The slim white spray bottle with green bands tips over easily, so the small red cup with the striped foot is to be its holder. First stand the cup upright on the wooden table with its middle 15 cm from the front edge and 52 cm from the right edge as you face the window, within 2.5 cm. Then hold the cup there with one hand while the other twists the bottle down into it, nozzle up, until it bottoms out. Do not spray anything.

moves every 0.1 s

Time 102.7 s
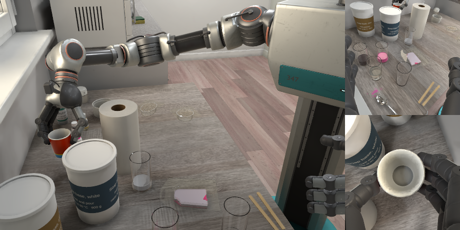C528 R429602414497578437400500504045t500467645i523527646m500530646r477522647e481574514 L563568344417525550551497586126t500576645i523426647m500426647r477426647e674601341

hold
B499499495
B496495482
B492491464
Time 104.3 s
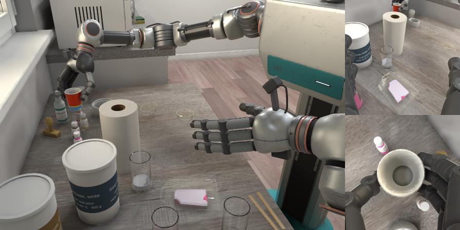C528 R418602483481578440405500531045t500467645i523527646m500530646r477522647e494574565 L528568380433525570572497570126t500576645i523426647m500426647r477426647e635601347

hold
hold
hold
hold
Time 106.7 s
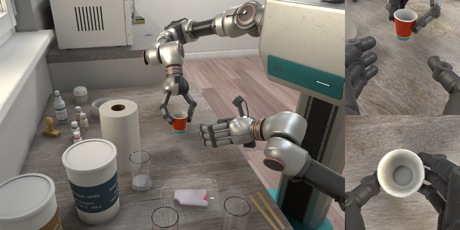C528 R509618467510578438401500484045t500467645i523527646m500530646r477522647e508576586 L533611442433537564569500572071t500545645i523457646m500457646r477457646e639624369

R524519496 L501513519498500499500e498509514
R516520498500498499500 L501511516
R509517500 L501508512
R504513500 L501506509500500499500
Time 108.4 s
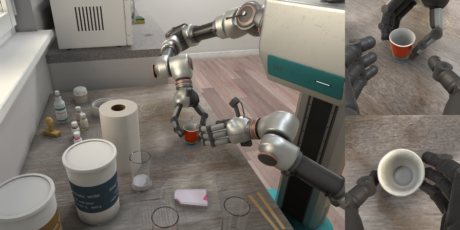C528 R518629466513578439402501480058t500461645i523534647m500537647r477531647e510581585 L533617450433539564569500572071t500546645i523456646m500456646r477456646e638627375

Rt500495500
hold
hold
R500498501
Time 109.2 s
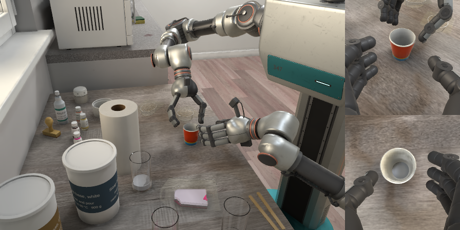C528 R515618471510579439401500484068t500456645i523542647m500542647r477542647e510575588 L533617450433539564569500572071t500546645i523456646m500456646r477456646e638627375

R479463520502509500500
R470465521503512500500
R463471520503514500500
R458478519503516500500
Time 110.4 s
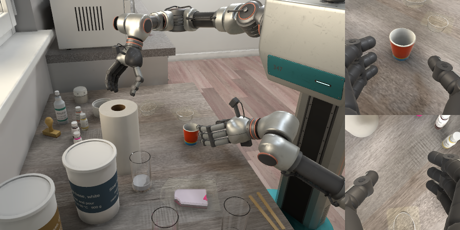C528 R458600490475584452412501547068t500456645i523542647m500542647r477542647e509562592 L533617450433539563569500572071t500546645i523456646m500456646r477456646e638627375

R449504511500515501500
R449503512500515501500 L499501501
R449503514500515502500 L494506506500499500500
R449503514500515502500 L488511512
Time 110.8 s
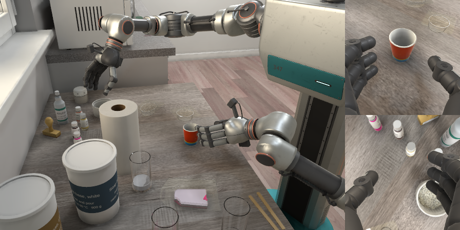C528 R433601496463583459427501568068t500456645i523542647m500542647r477542647e505567586 L531619452433539563568500573071t500546645i523456646m500456646r477456646e637628376

R451501514500514502500 L483515517500499500500
R453500515500513501500 L480518519
R458498514500511501500 L480518519500499500500
R464497511500509501500 L483515517
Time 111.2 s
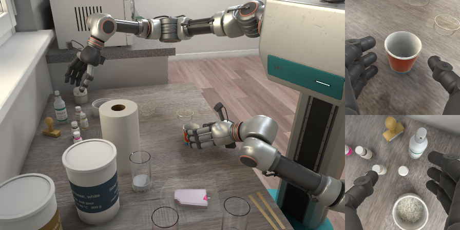C528 R413600503456583466440501580068t500456645i523542647m500542647r477542647e500570578 L523626460432539562568500574071t500546645i523456646m500456646r477456646e631630383

R471497508501507501500 L487511512
R478497506501505501500 L490508508
R488498503 L495505504
hold
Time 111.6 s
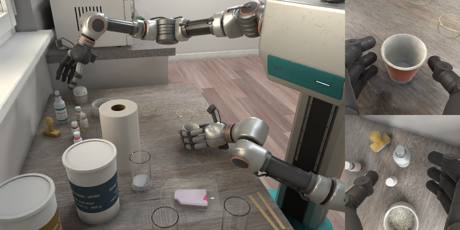C528 R405599505454583469445501583068t500456645i523542647m500542647r477542647e497570573 L519629463432539562568500574071t500546645i523456646m500456646r477456646e628631387

hold
L500500500
R499501500t500503500i500497500m500497500r500497500 Lt500497500i500503500m500503500r500503500
R497506498t500505500i500495500m500495500r500495500 Lt500495500i500505500m500505500r500505500
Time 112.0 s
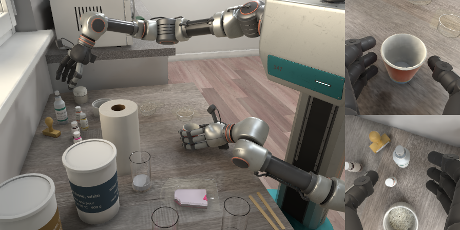C528 R405599505453583469445500583068t500456645i523542647m500542647r477542647e497570573 L519629463432539562567500574071t500545645i523457646m500457646r477457646e628631387

R495513495 Li500505500m500505500r500505500
R492519494t500501500i500500499m500499500r500500499 Lt500495500i500505500m500505500r500505500
R490522493t500505500i500498500m500498500r500498500 L499500500t500495500i500505500m500505500r500505500
R490523492t500502500i500498500m500498500r500498500 Lt500495500i500505500m500505500r500505500
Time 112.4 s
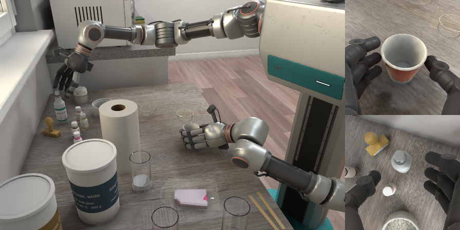C528 R402607503454583469445500583061t500460645i523538646m500538647r477539646e496573569 L519629463432539562567500574060t500540645i523462646m500462646r477462646e628631387

R491522493t500505499i500497500r500497500 Lt500495500i500505500m500505500r500505500
R491519494t500511498i500494499m500494499r500494499 Lt500495500i500505500m500505500r500505500
R493516495t500501500i500499500m500499500r500499500 Lt500495500i500505500m500505500r500505500
R494512496t500498500 Lt500495500i500505500m500505500r500505500
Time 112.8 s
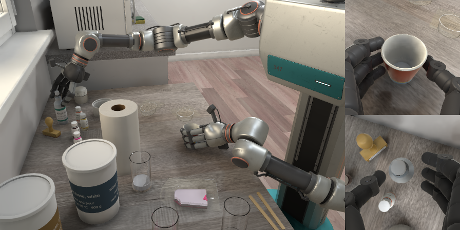C528 R398616500454583469445500583050t500467644i523534646m500535646r477534646e495576564 L519629463432539562567500574049t500535645i523468647m500468646r477469646e628631387

R496510497t500495501 Lt500499500i500500501m500505500r500505500
R498505498 Li500499500m500499500r500505500
Ri500501500 Lm500499500r500505500
Lr500505500
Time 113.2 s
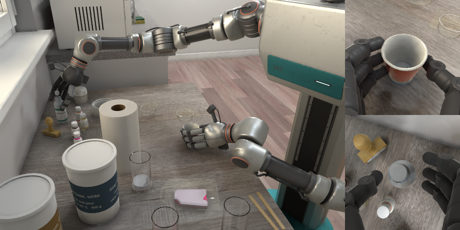C528 R397618499453583469445500583055t500463645i523535647m500536647r477535647e494577562 L519629463432539562567500574049t500535645i523467647m500468647r477473647e628631387

Lt500496499i500503499m500503499r500501499
Rt500503500i500497500m500497500r500497500 Lt500489498i500506499m500506499r500504499
Rt500505500i500495500m500495500r500495500 Lt500483496i500509498m500509498r500507498
Rt500505500 Lt500483496r500508498
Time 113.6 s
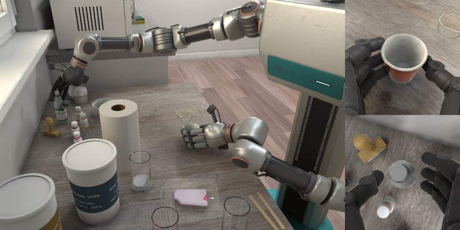C528 R397618499453583469445500583052t500464645i523534647m500534647r477534647e494577562 L519629463432539562567500574046t500533645i523469646m500470646r477473646e628631387

Rt500505500i500495500m500495500r500495500 Lt500483496i500509499m500509499r500509498
Rt500505500i500495500m500495500r500495500
Rt500505500i500495500m500495500r500495500
Rt500506500i500495500m500495500r500495500 Lm500509498
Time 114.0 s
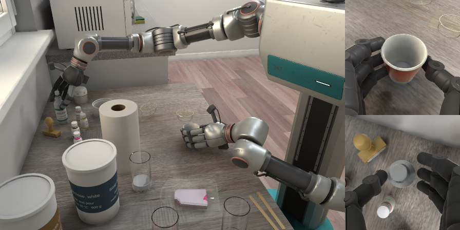C528 R397618499453583469445500583041t500469645i523528647m500528647r477528647e494577562 L519629463432539562567500574045t500533645i523469647m500470647r477474646e628631387

Rt500506500i500495500m500495500r500495500
Rt500506500i500495500m500495500r500495500
Rt500501500i500495500m500499500r500495500
Ri500495500r500495500
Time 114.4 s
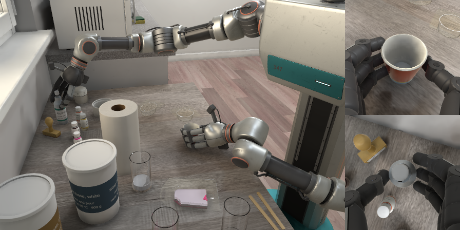C528 R397618499453583469445500583035t500473646i523522647m500526647r477522647e494577562 L519629463432539562567500574045t500533645i523469647m500470647r477474646e628631387

Ri500495500r500495500
Ri500495500r500495500
Ri500495500r500495500
Ri500495500r500495500
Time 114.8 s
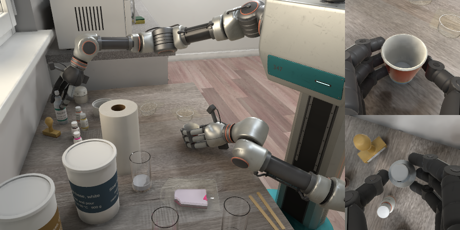C528 R397618499453583469445500583036t500472646i523516647m500526647r477516647e494577562 L519629463432539562567500574045t500533645i523469647m500470647r477474646e628631387

Ri500495500r500495500
Ri500495500r500500499
Ri500495500
Ri500494500
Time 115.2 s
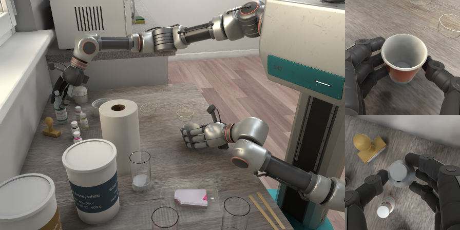C528 R397618499453583469445500583036t500472646i523512647m500526647r477516646e494577562 L519629463432539562567500574045t500533645i523469647m500470647r477474646e628631387

Ri500494499
Ri500493499r500501500
Rt500503499i500497499
Rt500509498i500495498m500496499r500498500
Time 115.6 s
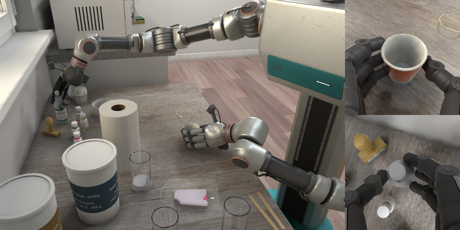C528 R397618499453583469445500583036t500472646i523511648m500525647r477516646e494577562 L519629463432539562567500574045t500533645i523469647m500470647r477474646e628631387

Rt500515495i500492496m500493498r500494498
Rt500518494i500489495m500491498r500492498
Rt500515495i500490496m500493498r500495498
R500499500t500512497i500492497m500494499r500495499
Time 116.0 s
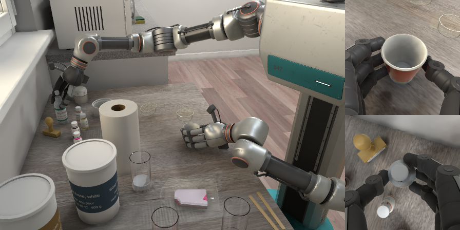C528 R397618499453583469445500583033t500474645i523510647m500524646r477515646e494577562 L519629463432539562567500574045t500533645i523469647m500470647r477474646e628631387

R500492501
R501483501
R503473501
R506465500
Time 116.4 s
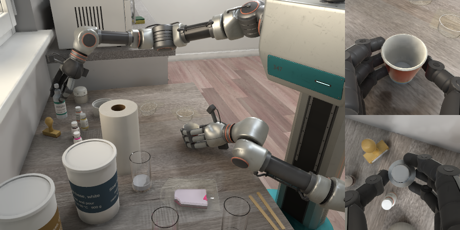C528 R398609500453583469445500583033t500474645i523511647m500525647r477515646e494575563 L519629463432539562567500574045t500533645i523469647m500470647r477474646e628631387

R510458496500498500500
R516456492500496500500
R526462487501495499500m500493498
R535470483501494499500r500495498
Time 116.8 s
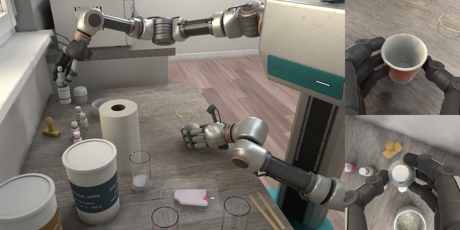C528 R407592495455583467440500580033t500474645i523511647m500524647r477515646e493569566 L519629463432539562567500574045t500533645i523469647m500470647r477474646e628631387

R542480483500493499500t500514496i500491497m500492498
R547490484500492499500t500516495i500490496m500491498r500494498
R549496485500492499500m500491497r500493497 L500500500
R549500485500492498500i500489495
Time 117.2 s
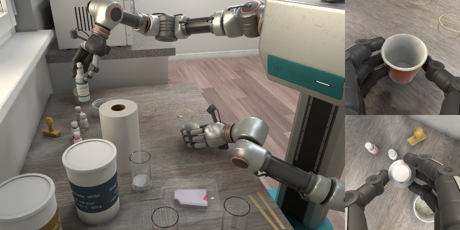C528 R425587489459583463433499574032t500474645i523511647m500524647r477515646e496567573 L519629463432539562567500574045t500533645i523469647m500470647r477474646e628631387

R550503486500492498500
R551505487500493499500
R550506488500493499500
R550507488500492499500
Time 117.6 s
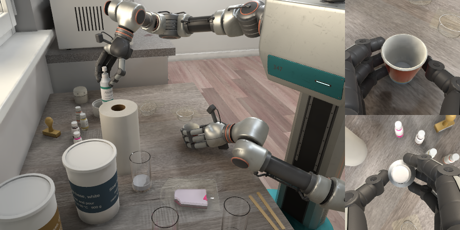C528 R450589483464584459424499565032t500474645i523510647m500524647r477514646e500566579 L519629463432539562567500574045t500533645i523469647m500470647r477474646e628631387

R550508488500491499500
R550509488500491499500
R550510489501491498500
R550511489501491498500
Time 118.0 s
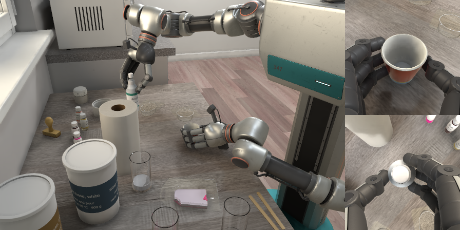C528 R469592478469584456417499556032t500474645i523510647m500524647r477514646e502566582 L519629463432539562567500574045t500533645i523469647m500470647r477474646e628631387

R550511488500490499500
R550510488500490499500
R550509488500490499500i500490497r500494498
R549509488500491499500
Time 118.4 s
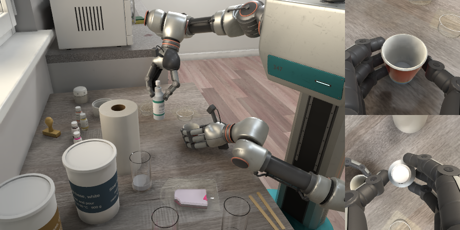C528 R494597472477585452410499543032t500474645i523510647m500524647r477514646e502568581 L519629463432539562567500574045t500533645i523469647m500470647r477474646e628631387

R546507489500492499500
R542504490500492499500t500515495i500491496m500492498r500495498
R537502491500493499500t500513496i500492496m500493498r500496498
R531501492500495499500t500512496
